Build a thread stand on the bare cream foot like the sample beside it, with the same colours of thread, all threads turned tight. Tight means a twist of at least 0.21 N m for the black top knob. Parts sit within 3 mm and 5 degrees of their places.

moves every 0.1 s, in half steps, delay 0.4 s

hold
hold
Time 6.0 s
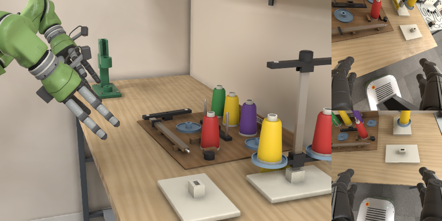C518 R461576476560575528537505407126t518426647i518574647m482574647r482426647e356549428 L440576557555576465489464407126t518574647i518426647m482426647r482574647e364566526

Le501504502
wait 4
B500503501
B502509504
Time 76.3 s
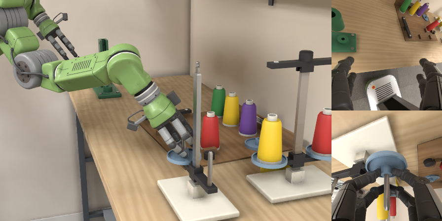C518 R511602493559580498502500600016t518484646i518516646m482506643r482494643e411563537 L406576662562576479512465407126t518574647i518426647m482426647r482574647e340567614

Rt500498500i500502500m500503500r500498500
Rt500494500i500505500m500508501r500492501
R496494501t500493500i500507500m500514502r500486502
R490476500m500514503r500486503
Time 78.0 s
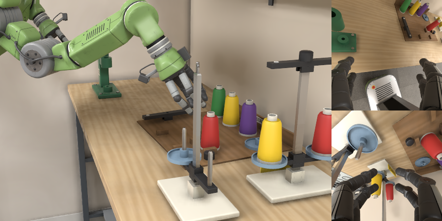C518 R519579510554583490520499598036t518474646i518526647m482525646r482474647e417556540 L406576662562576479512465407126t518574647i518426647m482426647r482574647e340567614

R559538578496492481500
R557546575498490484500
R557554572501490487500
R556560568501492492500
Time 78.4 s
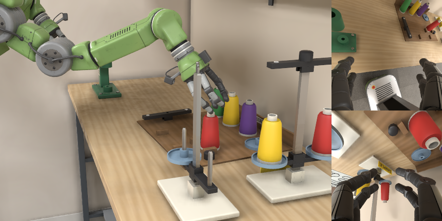C518 R534585527557579476535503594036t518474646i518526647m482525646r482474647e424557546 L406576662562576479512465407126t518574647i518426647m482426647r482574647e340567614

R556564561
R554566555
R546556536
R533540518
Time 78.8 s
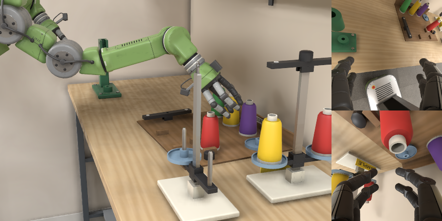C518 R547595544566572478530501595036t518474646i518526647m482525646r482474647e429559551 L406576662562576479512465407126t518574647i518426647m482426647r482574647e340567614

R516520506
hold
hold
hold
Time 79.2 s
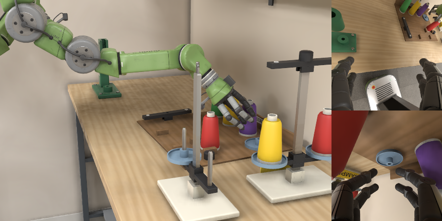C518 R559608555568571479529501596036t518474646i518526647m482525646r482474647e440556555 L406576662562576479512464407126t518574647i518426647m482426647r482574647e340567614

R499500498
hold
R505506496
R515514494500498500500
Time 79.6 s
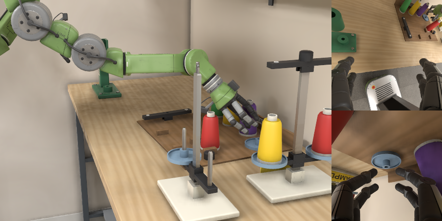C518 R561610556568570480528500596036t518474646i518526647m482525646r482474647e443555556 L406576662562576479512465407126t518574647i518426647m482426647r482574647e340567614

R526524491
R530528491
R527528490
R523524491
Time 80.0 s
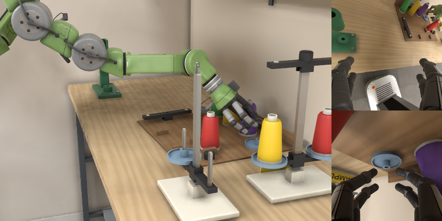C518 R562611556568570480528500596036t518474646i518526647m482525646r482474647e444555556 L406576662562576479512464407126t518574647i518426647m482426647r482574647e340567614

R515516494
hold
hold
hold
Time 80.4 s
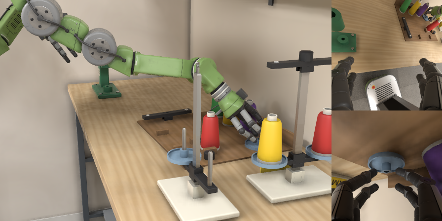C518 R568617554568571480528500596036t518474646i518526647m482525646r482474647e452551556 L406576662562576479512465407126t518574647i518426647m482426647r482574647e340567614

hold
Rt500505500i500494500m500495500r500506500
Rt500511500i500488500m500490500r500511500
Rt500512500i500488500m500489500r500512500
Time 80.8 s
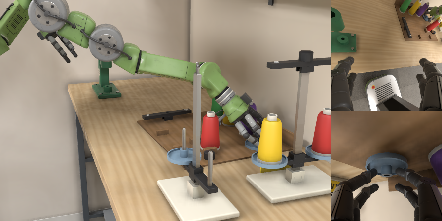C518 R570620553568571480527500596035t518474646i518525647m482525646r482474647e456548556 L406576662562576479512465407126t518574647i518426647m482426647r482574647e340567614

Rt500510500i500494500m500489500r500511500
Rt500499500i500499500m500496501r500506500
Ri500499499m500496500r500504500
Rt501506498i500490497m500497499r500505498
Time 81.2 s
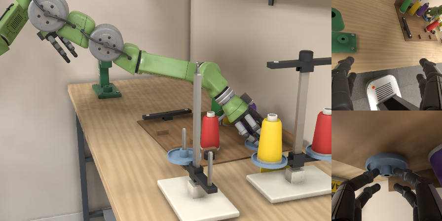C518 R570620553568571480527500596022t518481647i518519647m482520646r482481647e456548556 L406576662562576479512465407126t518574647i518426647m482426647r482574647e340567614

Rt501512496i500485494m500491495r500509495
Rt500515495i500482493m500488494r500513493
Rt500513495r500510495
R496482501m500493497r500507497
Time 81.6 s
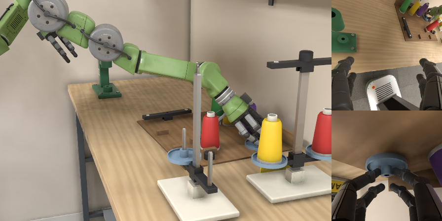C518 R570619553568571480527500596021t518482647i518518647m482513647r482489647e456548556 L406576662562576479512465407126t518574647i518426647m482426647r482574647e340567614

R496458501i500482493
R494432495
R486412483
R477402468
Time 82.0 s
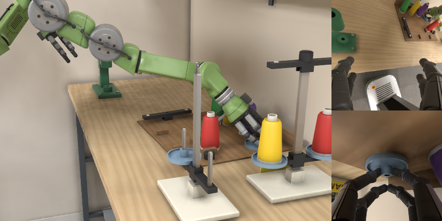C518 R570619553568571480527500596017t518485647i518517647m482507643r482495643e456548556 L406576662562576479512465407126t518574647i518426647m482426647r482574647e340567614

R467402455e460512479
R462406444e461514476
R457412437500498500500
R457418430500496500500
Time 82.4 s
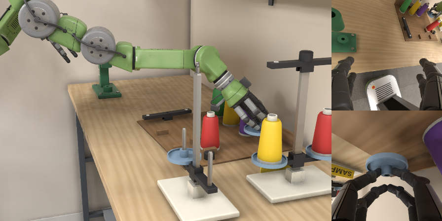C518 R568604551568571481527500596017t519485647i518517647m482507644r482495643e450550554 L406576662562576479512465407126t518574647i518426647m482426647r482574647e340567614

R456422426500496500500
R455424421500494500500
R453428418498492501500
R455432414498490501500
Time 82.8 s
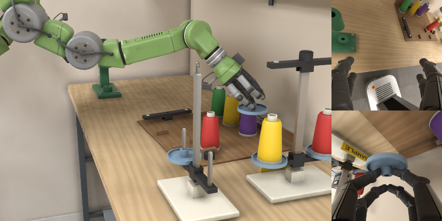C518 R560585539569570482526500597017t519485647i518517647m482507644r482495643e442552549 L406576662562576479512464407126t518574647i518426647m482426647r482574647e340566614

R460436410500488500500
R462440406500486500500
R464444403500484500500
R469450399500482500500
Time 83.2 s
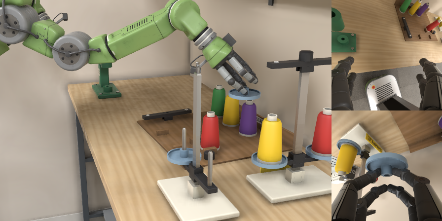C518 R551570523570570485521500598017t519485647i518517647m482507644r482495643e436552543 L406576662562576479512464407126t518574647i518426647m482426647r482574647e340566614

R473454394500480500500
R478462390500478500500i501482493
R482470390500474500500i501482493
R485478387498468501500i501482493
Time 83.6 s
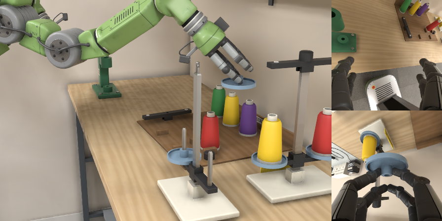C518 R544558503571570493510500600017t519485647i518517647m482507644r482495643e434548534 L406576662562576479512464407126t518574647i518426647m482426647r482574647e340567614

R489484385498462501500i502482493
R480498396500458500500i502482493
R463514418500456500500i502482493
R445536448499462498500i502482493
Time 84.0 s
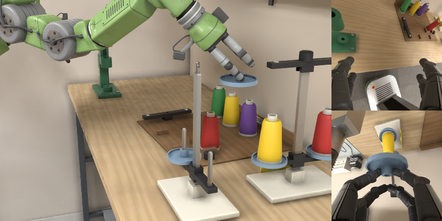C518 R540551480571570506491500600017t519485647i518517647m482507644r482495643e438540519 L406576662562576479512464407126t518574647i518426647m482426647r482574647e340567614

R432558475499472498500i502482493
R434582494500484500500i502482493
R452596502i502482493
R471592504i502482493
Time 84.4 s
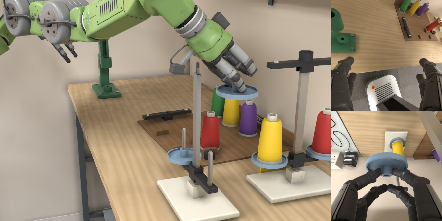C518 R535553461565571528461500592017t519485647i518517647m482507644r482495643e442527500 L406576662562576479512465407126t518574647i518426647m482426647r482574647e340567614

R487574502i502482493
R496546501i502482493
R498520501i502482493
Ri502482493
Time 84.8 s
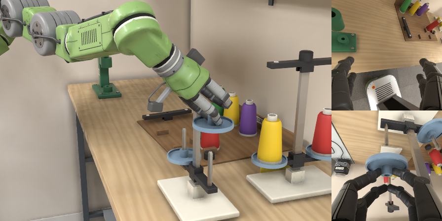C518 R523571459562570535452500588017t519485647i518517647m482507644r482495643e436533497 L406576662562576479512465407126t518574647i518426647m482426647r482574647e340567614

Ri502482493
Ri502482493
Ri502482493
Ri503482493
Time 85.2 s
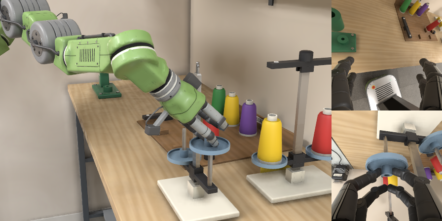C518 R522580459562570534452500588017t519485647i518517647m482507644r482495643e435538498 L406576662562576479512465407126t518574647i518426647m482426647r482574647e340567614

R500500500499500498500i503482493
R503500500i503482493
R501502502500500497500i503482493
R498504501i503482493
R496508501i503482493
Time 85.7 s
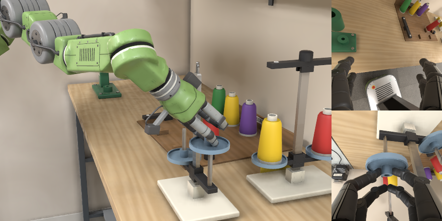C518 R522579459562571534452500588017t519485647i518517647m482507644r482495643e435538498 L406576662562576479512465407126t518574647i518426647m482426647r482574647e340567614

R498508501i503482493
R498508501t499512495i503482493
R498506501i503482493
R497506502i503482493
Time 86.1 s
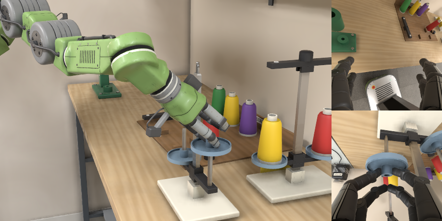C518 R523580459563570534452500588017t519485647i518517647m482507644r482495643e435538498 L406576662562576479512465407126t518574647i518426647m482426647r482574647e340567614

R497506502t500512495i503482493
Ri503482493
Ri503482493
Ri503482493
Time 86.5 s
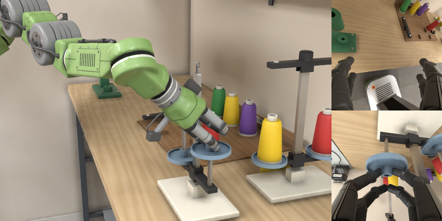C518 R523583459563570534452500588017t518485647i518517647m482507644r482495643e435539498 L406576662562576479512465407126t518574647i518426647m482426647r482574647e340567614

Ri503482493
R498500501i503482493
R498512501500500503500i503482493
R498528501i503482493
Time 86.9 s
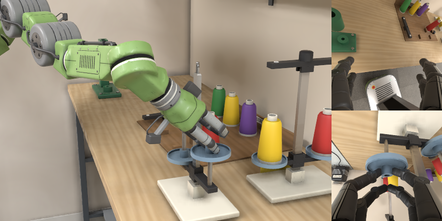C518 R523584459563570534452500588017t518485647i518517647m482507644r482495643e435539498 L406576662562576479512465407126t518574647i518426647m482426647r482574647e340567614

R497552500500500503500i503482493
R497572500i503482493
R497568500i503482493
R498550501i503482493
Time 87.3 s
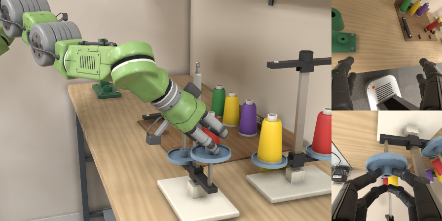C518 R523585459563570534452500588017t518485647i518517647m482507644r482495643e435539498 L406576662562576479512465407126t518574647i518426647m482426647r482574647e340567614

R498524501i503482493
R497508502i503482493
Ri503483493
Ri503482493
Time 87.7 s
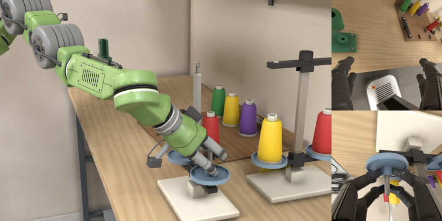C518 R523598459561571535452499588017t518485647i518517647m482507644r482495643e436541496 L406576662562576479512465407126t518574647i518426647m482426647r482574647e340567614

Ri503483493
R498498501t500509497i502487496m500495498r500505498
Rt500503499i501495499m500498499r500502499
Rt500499500i500501500m500501500r500499500
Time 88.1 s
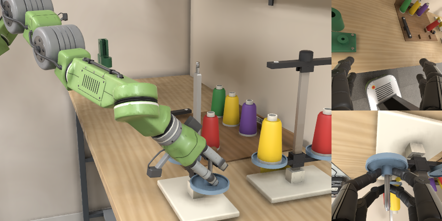C518 R523602459562571534452500588017t518485647i518517647m482507644r482495643e437541496 L406576662562576479512465407126t518574647i518426647m482426647r482574647e340567614

Rt500499500i500501500m500501500r500499500
Rt500498500i500502500m500502500r500498500
R498496501t500498500i500502500m500502500r500498500
Rt500495500i500506500m500507501r500492501
Rt500492499i500510499m500514502r500484502
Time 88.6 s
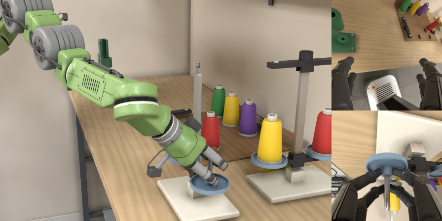C518 R523602459562571534452499588018t518483647i518518647m482508644r482494644e437541496 L406576662562576479512465407126t518574647i518426647m482426647r482574647e340567614

R496494501i500507499m500514502r500484502
R489478498i500503500m500511502r500488502
R483460493
R477446492502500499500i500499500r500497501
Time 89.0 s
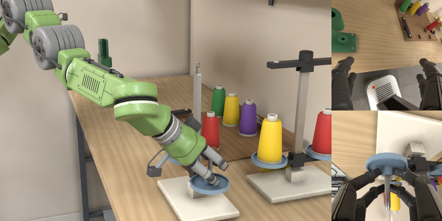C518 R523601459562571534452500588024t518481647i518521647m482511644r482491644e437541496 L406576662562576479512465407126t518574647i518426647m482426647r482574647e340567614

R473438493
R460430499t501500500m500501500
R447424511r500499500
R433436534
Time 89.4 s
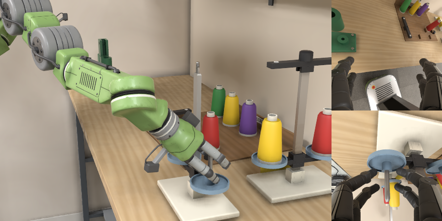C518 R521597458562571534452500588037t518474646i518527647m482524646r482476646e435541497 L406576662562576479512465407126t518574647i518426647m482426647r482574647e340567614

R424454555
R427478577
R438492589501498502500
R457502598
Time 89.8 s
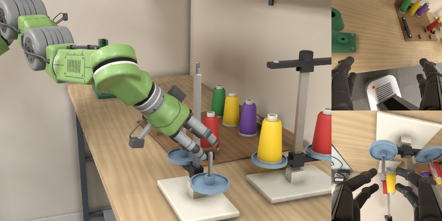C518 R513583457562571534453500588037t519474646i518526647m482526647r482475647e429542499 L406576662562576479512465407126t518574647i518426647m482426647r482574647e340567614

R479502604501498502500
R504500605500496503500
R526496605499496506500
R545496600499498506500
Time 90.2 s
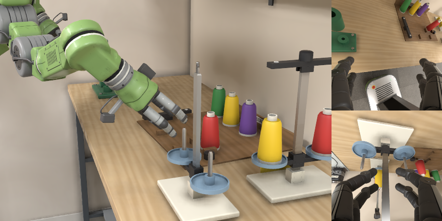C518 R499577472562571533453500588037t519474646i518526647m482526647r482474647e418550514 L406576662562576480512465407126t518574647i518426647m482426647r482574647e340567614

R557502592498500504500
R561520584498500504500
R559536578498500504500
R549550575
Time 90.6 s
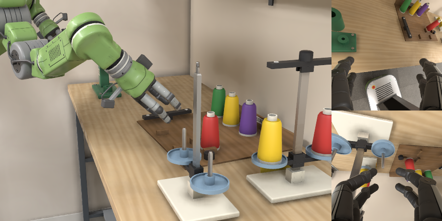C518 R498577493560573533452500588037t519474646i518526647m482526647r482474647e412554528 L406576662562576479512465407126t518574647i518426647m482426647r482574647e340567614

R539558578498500501500
R528554586
R521542594500500500500
R517534599
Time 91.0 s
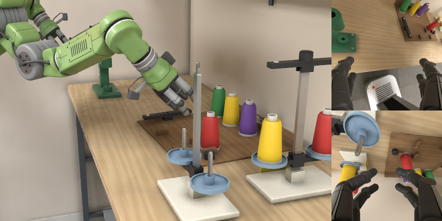C518 R511581511557576531452500588037t519474646i518526647m482526647r482474647e415556534 L406576662562576479512465407126t518574647i518426647m482426647r482574647e340567614

R516528594
R515524575
R513520549
R508512524
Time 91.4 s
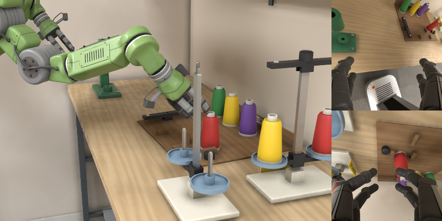C518 R518592529556577531452500588037t519474646i518526647m482526647r482474647e413560540 L406576662562576479512465407126t518574647i518426647m482426647r482574647e340567614

hold
hold
R497498500
R500500500t500497500i500503500m500503500r500497500
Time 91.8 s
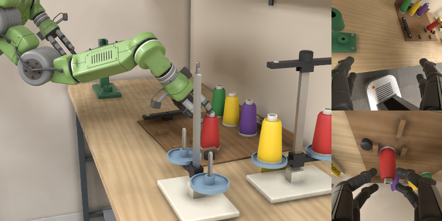C518 R522598546556577531452500588037t519474646i518526647m482526647r482474647e412562544 L406576662562576479512465407126t518574647i518426647m482426647r482574647e340567614

R507508503t500491500i500509500m500509500r500491500
R512518506t500488500i500513500m500513500r500487500
R517522510
R519524509500498500500i500506500
